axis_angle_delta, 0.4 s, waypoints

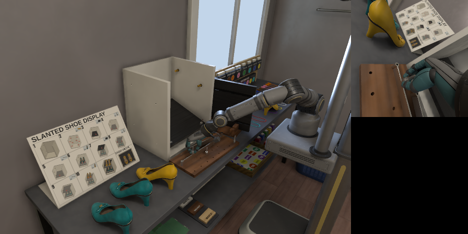R 422 464 79, 7 0 -100, 82 56 6, 6, tips 13 29 104, 20 49 106, 5 47 105. Base. Camera -153 1293 773, 57 -69 -45, -76 -65 2

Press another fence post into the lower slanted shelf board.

position: 9.3 0.6 4.5; rotation: 0.11 -0.52 -0.85 19.5; gripper: 0.0; thumb: 0.0 1.1 -0.3; index: -0.1 -0.6 -0.2; middle: 0.0 -0.4 -0.2
base: 0.0 0.0 0.0
